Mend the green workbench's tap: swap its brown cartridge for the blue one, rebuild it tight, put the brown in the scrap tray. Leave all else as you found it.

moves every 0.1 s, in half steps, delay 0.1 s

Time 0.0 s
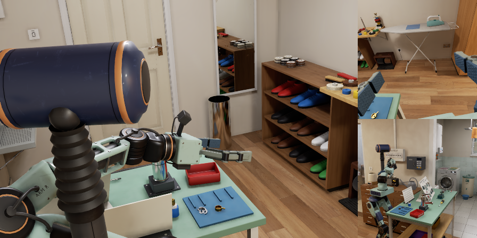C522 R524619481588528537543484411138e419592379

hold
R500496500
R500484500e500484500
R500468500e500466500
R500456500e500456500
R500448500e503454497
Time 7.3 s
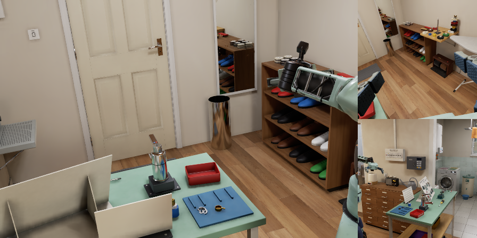C522 R583592539532528591595484472138e585569391

B492466528
B493467527
B493469526
B493471525
B493472524
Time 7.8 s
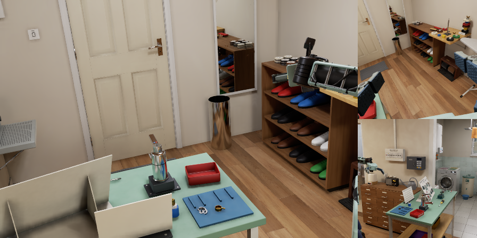C522 R587592550522528593597484482138e604569402

B494472523
B494474522
B495476520
B495477519
B495479517
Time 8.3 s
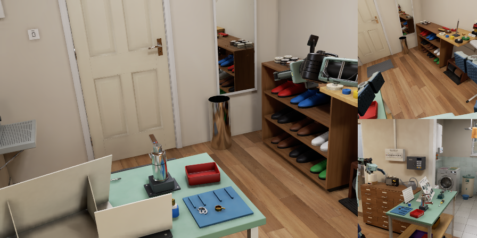C522 R589592558514528595598484491138e619569412

B495480516
B496482515
B496484514
B496486512
B497488510
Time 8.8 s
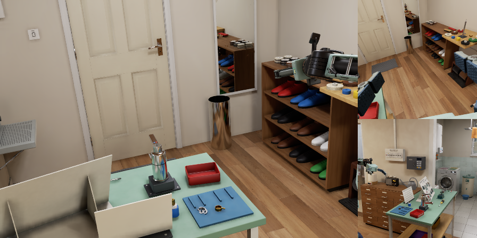C522 R590592564508528596599484497138e628569421

B498489509
B498491508
B498493506
B499495504
B499497503
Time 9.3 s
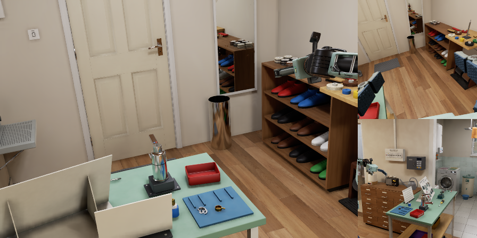C522 R590592567505528596599484500138e633569425

hold
B500499500
B500498500
B499497502
B499496503
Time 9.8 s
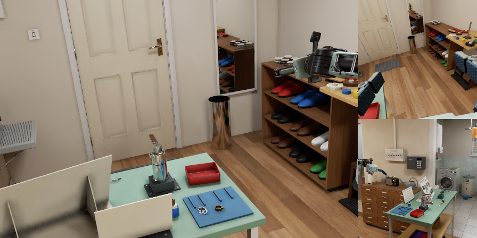C522 R590592568504528596599484500138e634569426

B499495503
B499494503
B499493504
B499491505
B498490506
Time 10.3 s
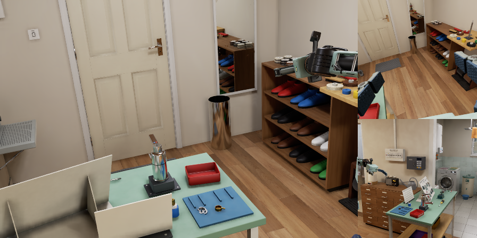C522 R591592570503528596599484502138e636569429

B498489506
B498488507
B498487508
B498486508
B498485509
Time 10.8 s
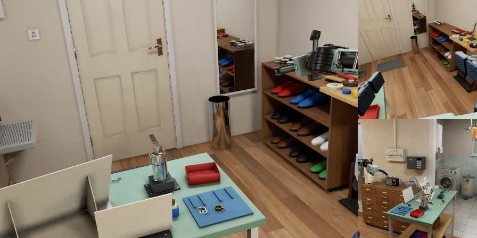C522 R591592574501528596599484504138e640569435

B497484510
B497482510
B497481510
B497480511
B496480512
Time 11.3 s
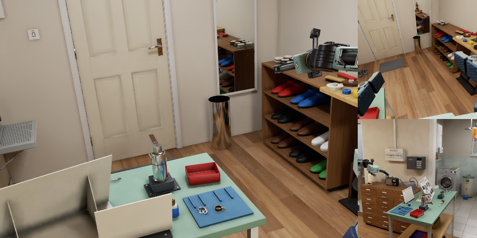C522 R592592581497528596598484508138e646569443

B496478513
B496477514
B497476514
B496476514
B496475515
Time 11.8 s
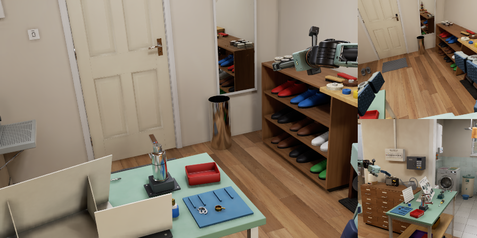C522 R592592590492528596598484513138e653569455

B496473515
B496472516
B495472516
B495471517
B495470518
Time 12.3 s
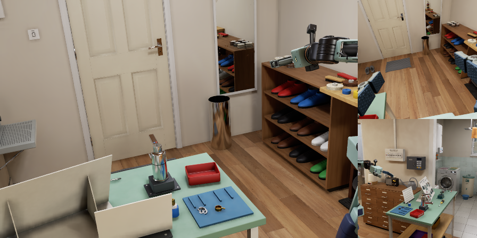C522 R592592601487528595597484518138e661569469

B496469518
B495469518
B495468519
B495467519
B495466520
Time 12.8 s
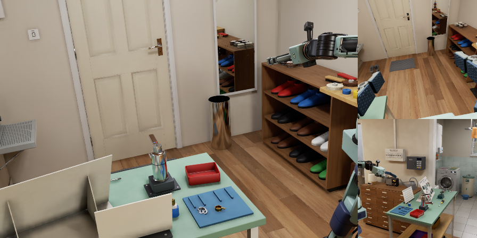C522 R591592612480528594596484525138e669569486

B495465520
B494465520
B494464521
B494463521
B495463521
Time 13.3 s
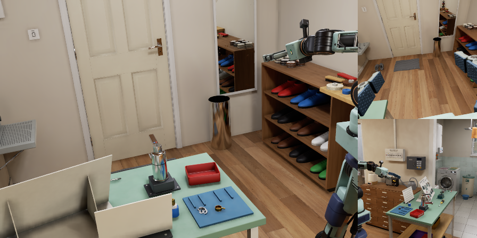C522 R589592626473528592593484532138e677569506

B495463522
B494462523
B494462522
B494461522
B494461522
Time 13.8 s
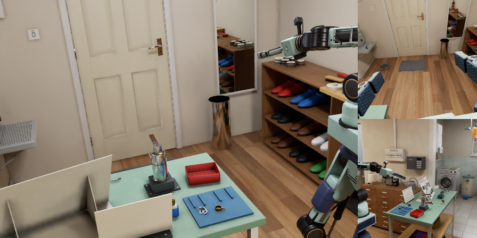C522 R586592640465528589590484540138e683569528

B494460523
B494460524
B494460524
B494460523
B494459523
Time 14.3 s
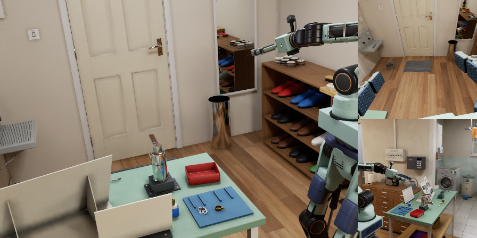C522 R581592655458528586586484548138e688569552

B494459524
B494458524
B493459524
B493459524
B494459524
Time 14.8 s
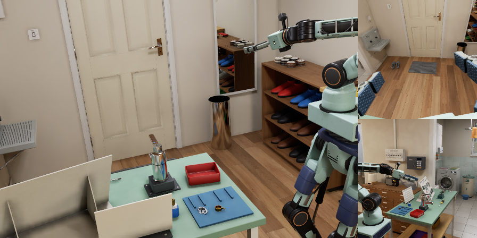C522 R575592670450528582582484555138e690569577

B494459524
B494458524
B494458524
B494458524
B494459524
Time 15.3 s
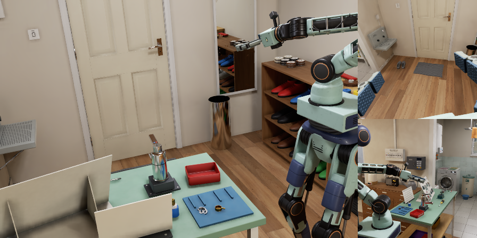C522 R567592685443528577576484563138e691569603

B494459524
B494459524
B493459524
B493460524
B494460523
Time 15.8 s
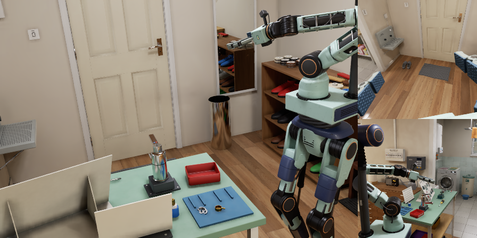C522 R558592698436528571570484570138e689569628

B494460523
B494460523
B494461523
B494461523
B494461522
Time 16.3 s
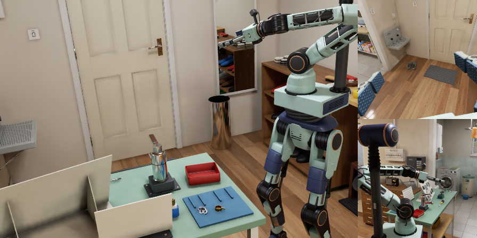C522 R548592710430528565564484575138e685569652

B494462522
B495463522
B495463521
B494463521
B494464521
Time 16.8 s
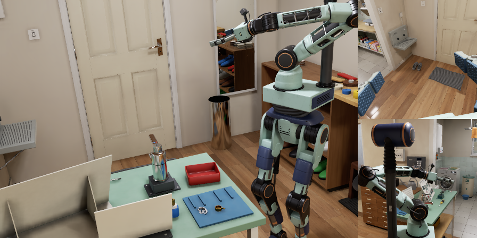C522 R538592721424528559557484581138e679569674

B495466520
B495466520
B495466520
B495466519
B495467519
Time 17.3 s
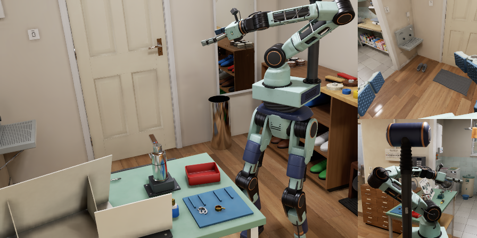C522 R528592730420528553551484585138e672569694

B495468519
B495470518
B495471517
B495471517
B495471516
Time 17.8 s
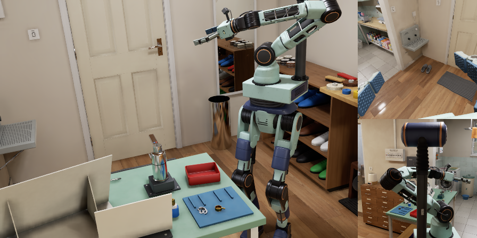C522 R518592737417528547545484588138e664569712

B496472516
B496474515
B496474515
B496475515
B496476514
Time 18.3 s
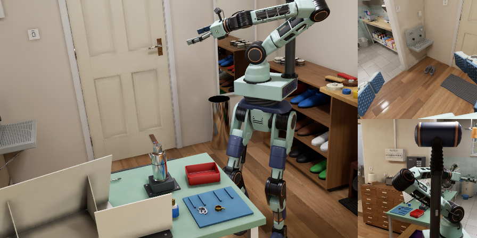C522 R509592743414528542539484591138e656569727

B496478513
B497479512
B497479512
B497480512
B497481511
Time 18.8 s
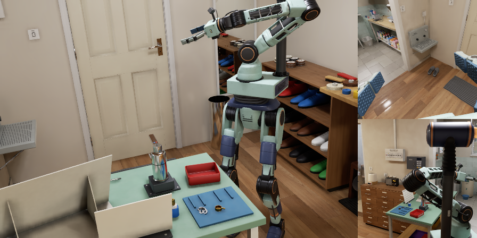C522 R501592748412528538535484592138e649569739

B497483510
B497484509
B497485509
B498486508
B498487508
